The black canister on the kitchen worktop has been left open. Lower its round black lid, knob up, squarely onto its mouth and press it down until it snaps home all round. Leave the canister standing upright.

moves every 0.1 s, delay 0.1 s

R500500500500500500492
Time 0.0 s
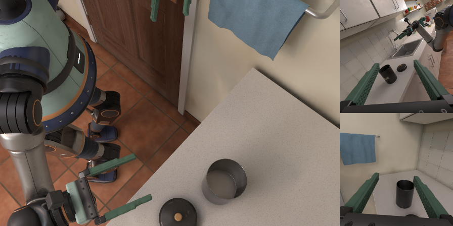C567 R487660284591506540540505408080e411722278 L499657386489507401409539513080e460702468

R502508497499502503500
R506520493498505508486
R509529490497507512500
R510534488496508515493
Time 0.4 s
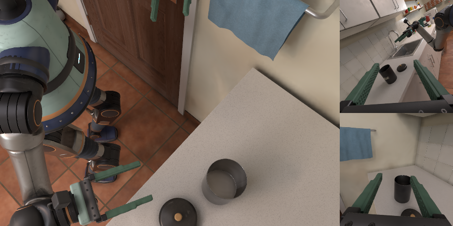C567 R489667281592517534533506406065e408722277 L499657386489507401409539513080e460702468

R510536488495508515500
R510536487495508515492
R510536487495508515500
R510536487496509515494
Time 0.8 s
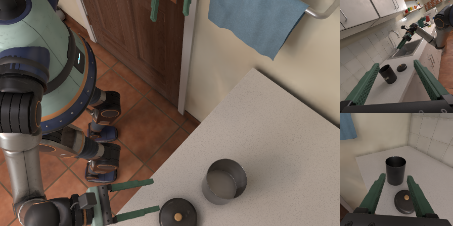C567 R493681276590537523522506403050e404720276 L499657386489507401409539513080e460702468

R509536487496509515500
R508536487495509515500
R508533488495508515500
R507529490496507513500
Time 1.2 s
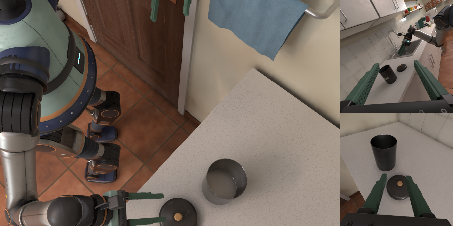C567 R498699270580560506507502400044e402715270 L499657386489507401409539513080e460702468

R504520493498505508500
R501508497499502503500
hold
hold
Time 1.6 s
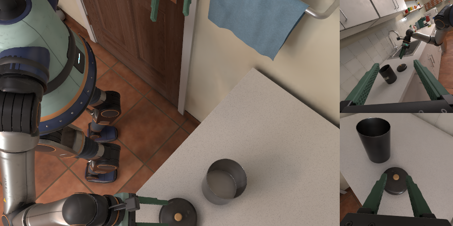C567 R499704268575566501502500400044e402714268 L499657386489507401409539513080e460702468

R506510500500500500497
R513521500
R517529499
R518532499500500500497
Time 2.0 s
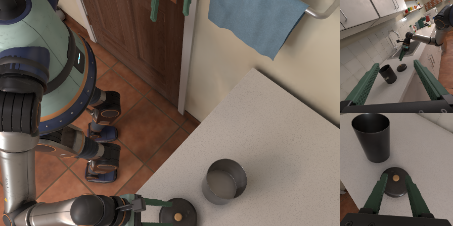C567 R504712268575566501502500400041e402716270 L499657386489507401409539513080e460702468

R515529500
R511523500500500500497
R506515500
R502508500500500500497
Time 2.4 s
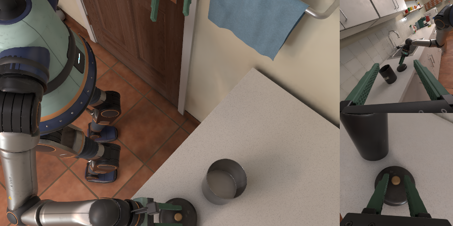C567 R509722268575567502502500400035e402718273 L499657386489507401409539513080e460702468

hold
R499501500500500500497
hold
R500500500500500500497
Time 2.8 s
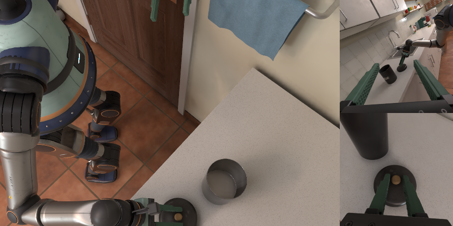C567 R509723268575566501502500400029e402718273 L499657386489507401409539513080e460702468

hold
R500500500500500500497
hold
R500500500500500500497
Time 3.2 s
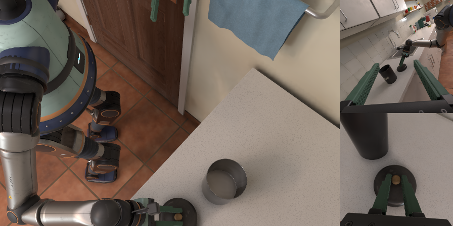C567 R509723268575566501502500400023e402718273 L499657386489507401409539513080e460702468

hold
R500500500500500500497
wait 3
R500497500
R500486500
R501473500500501500500
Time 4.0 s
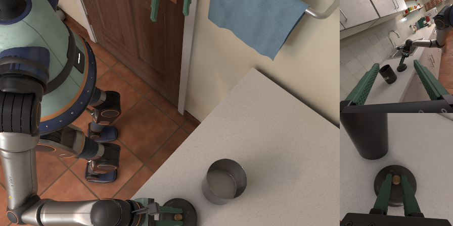C567 R509722268575567502502500400021e402717272 L499657386489507401409539513080e460702468

R501462500500503500500
R501454500500504500500
R501450500500505500500
R504450501500505500500
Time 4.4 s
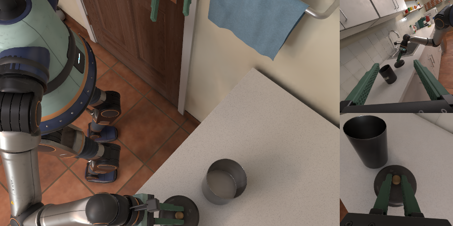C567 R509704268575567498497500400021e411710264 L499657386489507401409539513080e460702468

R512451507500505500500
R519460514500504500500
R525476518500504499500
R528488521500503499500
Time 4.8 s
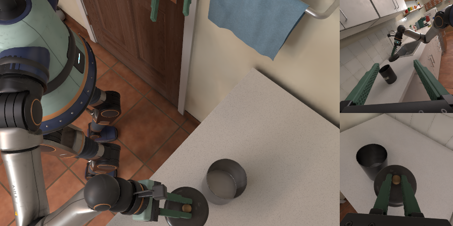C567 R514687271574567493491500400021e421696255 L499657386489507401409539513080e460702468

R528494520501503499500
R524498517501503500500
R517500512
R508500507500500499500e508499502
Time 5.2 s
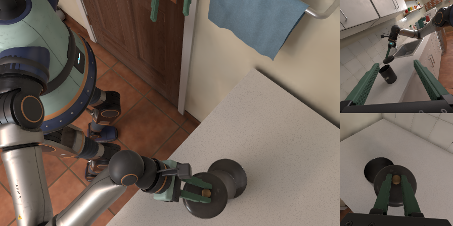C567 R526683279573567488484500401021e433682252 L499657386489507401409539513080e460702468

hold
hold
R502500501
R509500506
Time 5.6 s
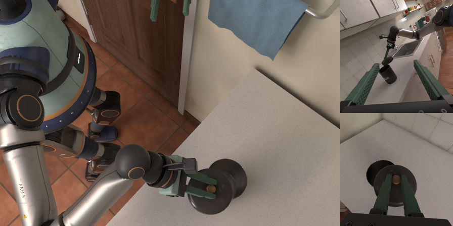C567 R527683280574566488484500401021e433682252 L499657386489507401409539513080e460702468

R517500513
R523500517
R525502519
R519506515
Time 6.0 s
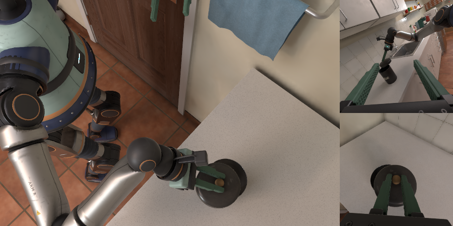C567 R535684286574566488484500401021e446686259 L499657386489507401409539513080e460702468

R512509509
R505509503
R501508501
R499508500
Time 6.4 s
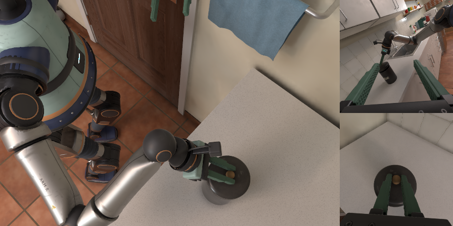C567 R539687289574566488484500401021e448688261 L499657386489507401409539513080e460702468

R499509500
R500510500
R500509500
R500505500
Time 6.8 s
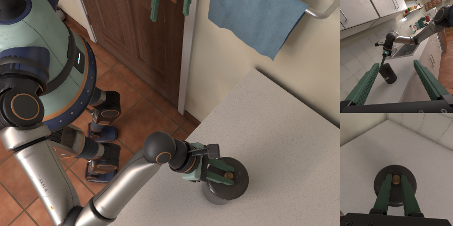C567 R539691289574566488484500401021e445689260 L499657386489507401409539513080e460702468

hold
hold
R500506500
R499511500
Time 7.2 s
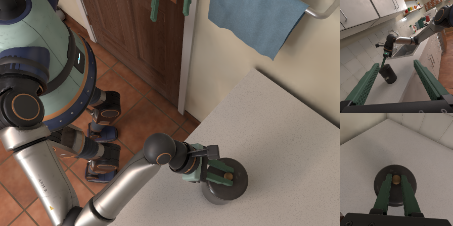C567 R539692289574566488485500401021e445690260 L499657386489507401409539513080e460702468

R499514500
R499515499
hold
R500515500
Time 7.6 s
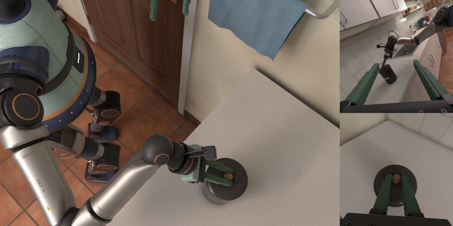C567 R539694289576564488485500401021e443690259 L499656386489507401409539513080e460702468

hold
hold
R500509499
R500504499500500504512
R500503500
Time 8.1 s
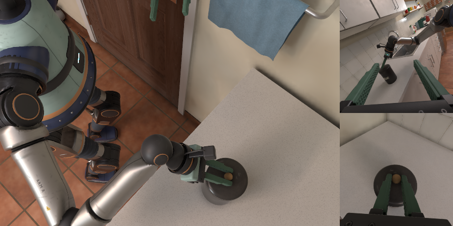C567 R539694289576564488485500401021e444690260 L499657386489507401409539513080e460702468

hold
hold
R499502500501500502506
R496494500
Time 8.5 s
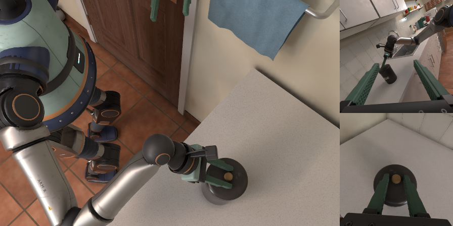C567 R539694289575565488484500401037e444690260 L499657386489507401409539513080e460702468

R491484501500500501509
R483474503
R475469504500500500511
R471471505
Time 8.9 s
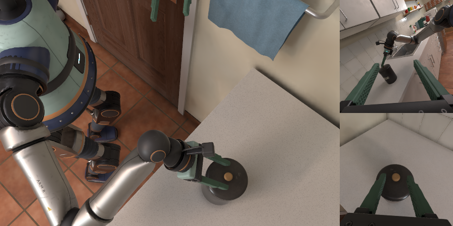C567 R534685290574566488484500401052e445686258 L499657386489507401409539513080e460702468

R470475505500500500503
R474480504
R479485503
R488492502e497491496
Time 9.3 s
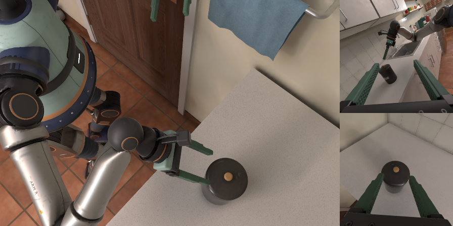C567 R522676292574566488484500401060e443682256 L499657386489507401409539513080e460702468

hold
hold
R501500500
hold
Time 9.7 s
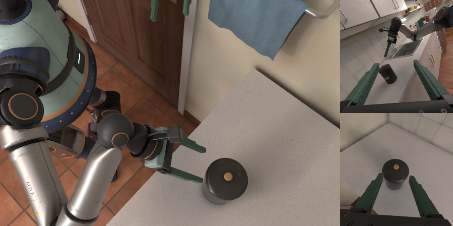C567 R519674292574566488484500401060e442680255 L499657386489507401409539513080e460702468

hold
hold
hold
hold
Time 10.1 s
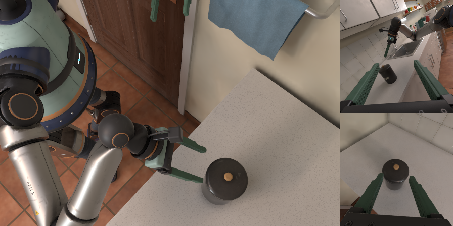C567 R519674292574566488484500401060e442680255 L499657386489507401409539513080e460702468

hold
hold
hold
hold
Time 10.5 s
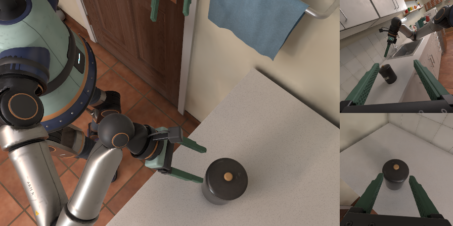C567 R520674292574566488484500401060e442680255 L499657386489507401409539513080e460702468

done
